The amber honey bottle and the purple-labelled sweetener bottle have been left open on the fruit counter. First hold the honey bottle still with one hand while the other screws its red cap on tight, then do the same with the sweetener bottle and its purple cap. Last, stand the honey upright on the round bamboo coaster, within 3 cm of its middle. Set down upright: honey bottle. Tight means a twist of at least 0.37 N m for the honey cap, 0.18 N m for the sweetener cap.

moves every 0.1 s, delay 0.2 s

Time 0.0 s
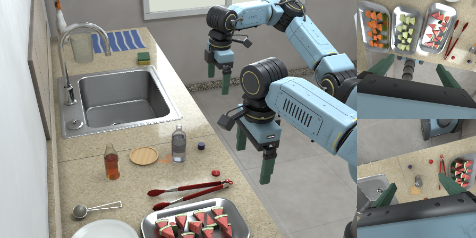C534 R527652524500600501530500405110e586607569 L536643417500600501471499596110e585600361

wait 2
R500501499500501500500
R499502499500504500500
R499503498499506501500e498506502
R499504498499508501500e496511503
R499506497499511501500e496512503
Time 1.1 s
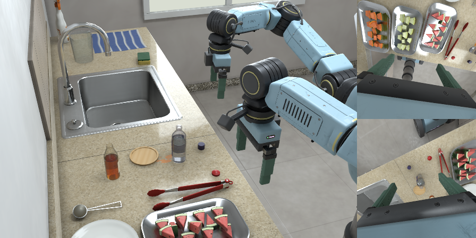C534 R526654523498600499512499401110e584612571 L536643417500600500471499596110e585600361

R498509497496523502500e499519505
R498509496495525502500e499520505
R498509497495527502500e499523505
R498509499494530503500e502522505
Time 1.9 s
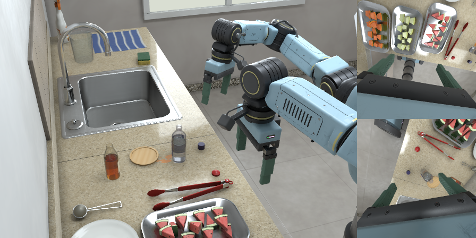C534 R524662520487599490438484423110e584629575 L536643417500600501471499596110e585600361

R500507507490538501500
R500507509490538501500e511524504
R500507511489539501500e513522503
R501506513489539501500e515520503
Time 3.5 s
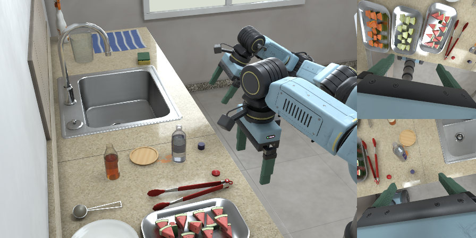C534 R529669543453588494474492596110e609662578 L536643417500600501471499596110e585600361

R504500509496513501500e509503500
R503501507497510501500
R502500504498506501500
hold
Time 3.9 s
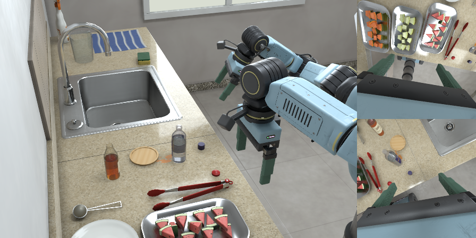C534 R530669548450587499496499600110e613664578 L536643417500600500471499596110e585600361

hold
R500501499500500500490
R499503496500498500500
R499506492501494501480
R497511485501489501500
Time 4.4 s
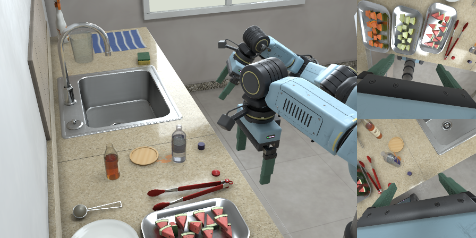C534 R531669548450586500499500600110e614664578 L536643417500600501471499596110e585600361

R496517478500484502490
R495523469499478503500
R494527463499473504490e506506498
R494529459499471504500e503503499
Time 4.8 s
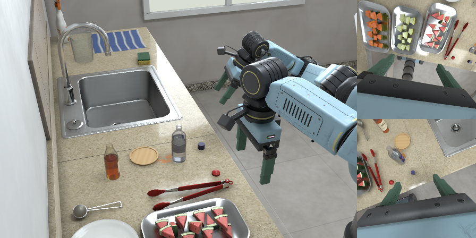C534 R530674542449586493484499599080e615666577 L536643417500600500471499596110e585600361

R494531458498470504490e499501500
R495531457497470504500e493500500
R496531458497470504495e487496501
R496530459497470503500e481491503
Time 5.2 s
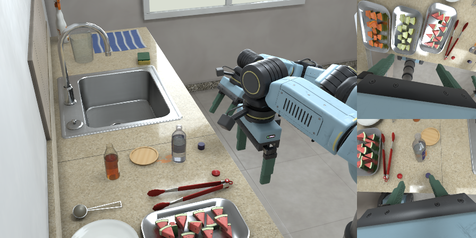C534 R528686525452583470446499584060e615667577 L536642417500600500471499596110e585600361

R496529461497471503500e474486503
R497524467497475502500e472484502
R498519474497481502500e474483501
R499513482498487501500
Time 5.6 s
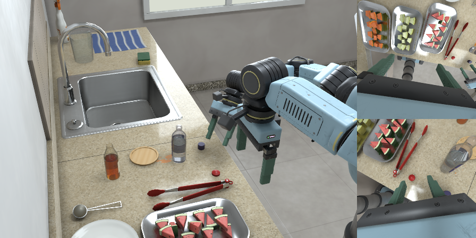C534 R527698510465580451418500558055e607664578 L536642417500600500471499596110e585600361

R499508490499492501500
R499503495
R500501499500499500500
hold
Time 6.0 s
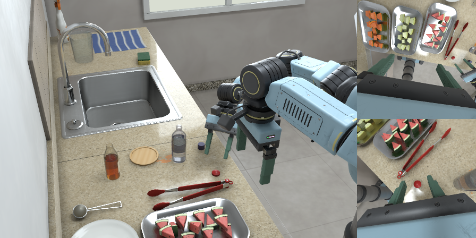C534 R526706500477577440406499535055e598658578 L536643417500600500471499596110e585600361

hold
R500504499499500499495
R501509498499500499490
R502516497
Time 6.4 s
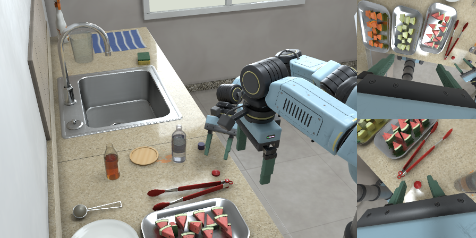C534 R527706500478577440406499534055e598657578 L536643417500600500471499596110e585600361

R503521497
R502522497
R501521497500499500497e490493499
R501517498e490492499
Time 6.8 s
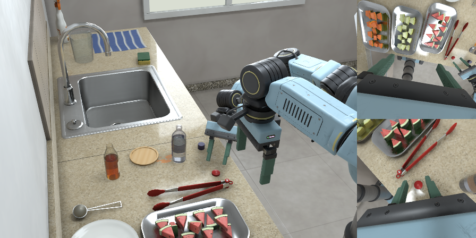C534 R527712498479577439406501534045e597657578 L536643417500600500471499596110e585600360

R501514499e494494500
R500510499
R500506500
hold
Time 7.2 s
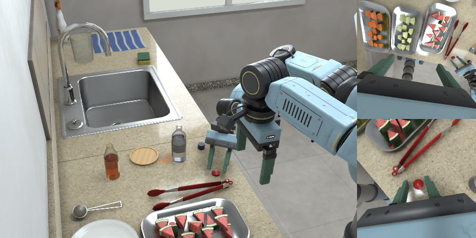C534 R528719498479577439406501533042e593654577 L536643417500600500471499596110e585600361

hold
R500500500
R500500500500500500460
R500500500500500500460
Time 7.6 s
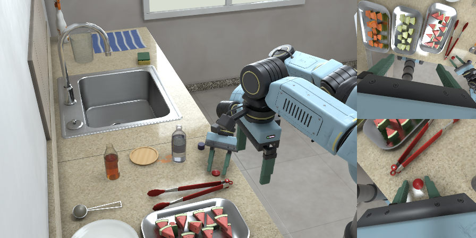C534 R528722498479577439406501533042e592654577 L536643417500600500471499596110e585600361

R500500500500500500460
hold
hold
hold
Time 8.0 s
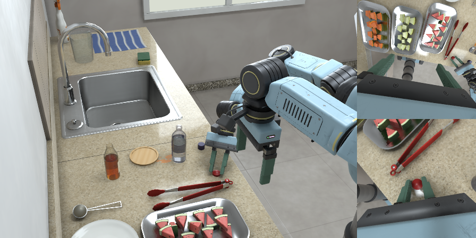C534 R528722498479577439406501533027e592654577 L536643417500600500471499596110e585600361

R500498500
R500494500
R500488500
R500482501
R500480501
R500483500
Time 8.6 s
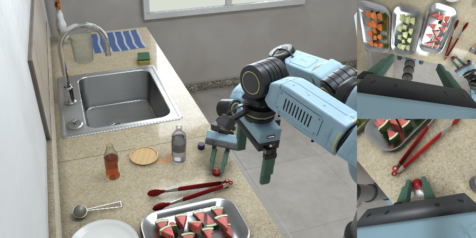C534 R528719498479577439406501533027e593653577 L536643417500600500471499596110e585600361

R500489500
R500495500
hold
hold
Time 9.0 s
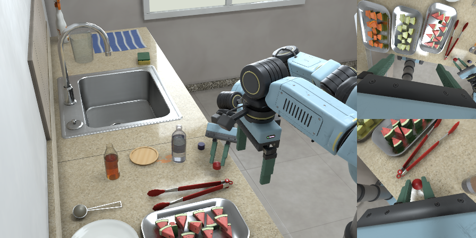C534 R528712498479577439406501533027e596655578 L536643417500600501471499596110e585600361

R497498500500502501500
R493495500500503501500
R487490500500504501500
R481485500500506500500
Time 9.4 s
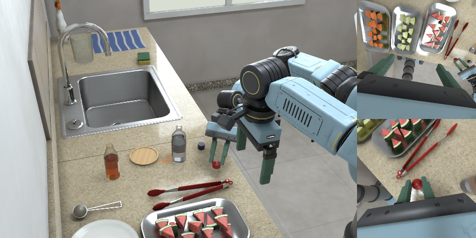C534 R527711498478576440406500535027e596655578 L536643417500600500471499596110e585600361

R474479500500509500500
R468474500500511500500
R463470501500513500500
R461468501500514501500e474456490
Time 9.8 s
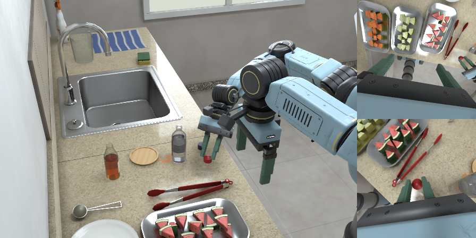C534 R518704498471576442410500544027e591649577 L536643417500600500471499596110e585600361

R460468501500514501500e476457487
R459469501500514500500e475461483
R458472501500514500500e475465480
R456476501500515501500e475467477
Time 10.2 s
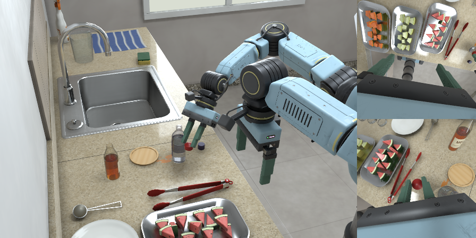C534 R501691498460577449421500561027e580631573 L536643417500600500471499596110e585601361

R454481502500516501500e474470473
R453486502500517501500e472474469
R451491502500518500500
R450495502500518500500
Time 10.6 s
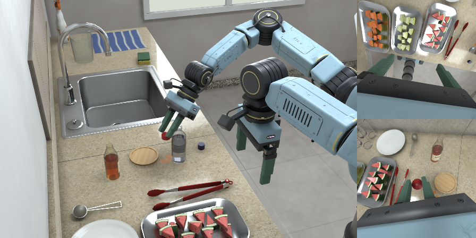C534 R482682497450577459437500577027e569616563 L536643417500600500471499596110e585600361

R452498503500517501500
R457499504501515501500
R464499503501513501500
R472500502500510500500
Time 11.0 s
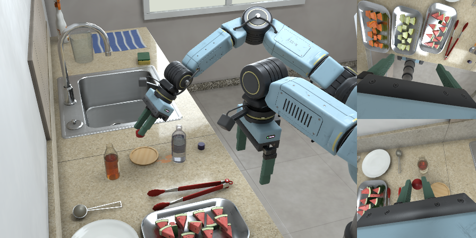C534 R464680497443577471455500589027e556609547 L536643417500600500471499596110e585600361

R481500502500507500500
R490500502500504500500
R496500501
R499500501
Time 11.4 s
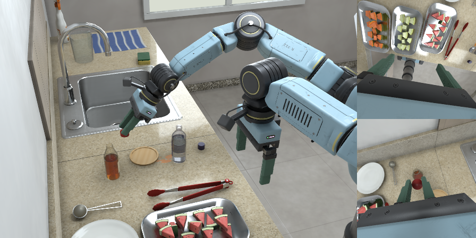C534 R451680497439577480469500595027e549610537 L536643417500600500471499596110e585600361

hold
hold
R496500499
R491501497
R483503494
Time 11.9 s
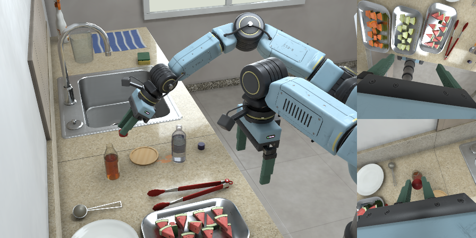C534 R450680498438577481471500596027e548610536 L536643417500600500471499596110e585601361

R478504493
R480506493
R485508494e489506478
R492509496e493499480
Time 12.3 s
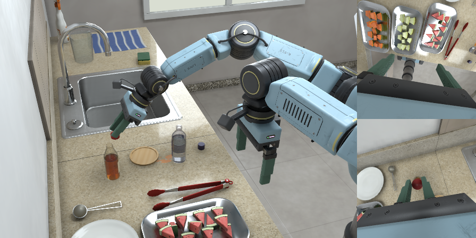C534 R442682495439577481471500596027e544615531 L536643417500600500471499596110e585601361

R496507498e496497486
R499507500e498499493
R500505501e499499496
R501504501
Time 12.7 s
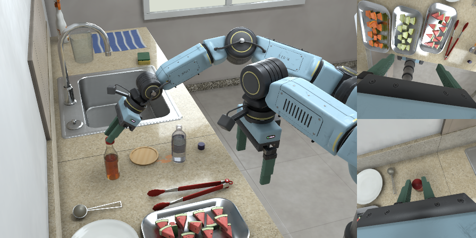C534 R439686493438577481471500596027e541617524 L536642417500600501471499596110e585600361

R501502500
hold
hold
hold
hold
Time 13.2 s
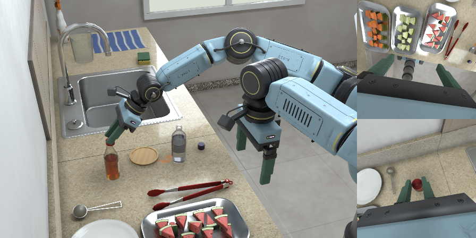C534 R439687494438576481471500596027e541617523 L536643417500600501471499596110e585600361

R500501500
hold
R500501500
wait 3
R501501500
R501502500
